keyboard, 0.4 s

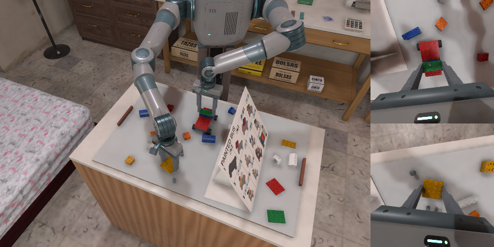R -90 986 634, 0 100 0, -77 0 64, 63. L 84 928 896, 0 100 0, -92 0 39, 63. Base. Camera 1876, -2 75 66, 100 2 0

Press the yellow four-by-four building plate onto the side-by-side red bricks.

R> r41 x10 L> x10
